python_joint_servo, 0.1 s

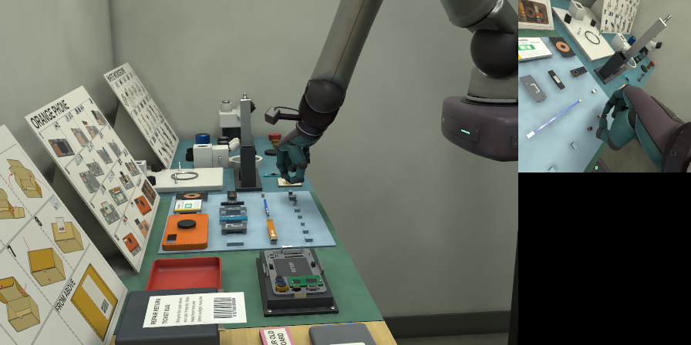R joints -23 48 -29 120 104 -15 -33, 457 -110 48, 0 0 -100, 38 -92 0, 3, tips 18 33 107, 18 57 109, 6 44 71, -10 40 63, -21 39 57. Torso joints 720. Base. Camera 589 1148 406, -5 -97 -25, -100 6 -2
arm.servo_j([-0.407, 0.834, -0.503, 2.102, 1.815, -0.254, -0.577])
arm.gripper.move(0.003)
arm.move_thumb(0.018, 0.033, 0.107)
arm.move_index(0.018, 0.057, 0.109)
arm.move_middle(0.006, 0.044, 0.071)
arm.move_ring(-0.010, 0.040, 0.063)
arm.move_little(-0.021, 0.039, 0.057)
torso.move(0.720)
base.move(0.000, 0.000, 0.000)

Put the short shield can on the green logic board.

arm.servo_j([-0.523, 0.843, -0.566, 2.150, 1.388, -0.174, -0.237])
arm.gripper.move(0.000)
arm.move_thumb(0.017, 0.034, 0.106)
arm.move_index(0.019, 0.055, 0.107)
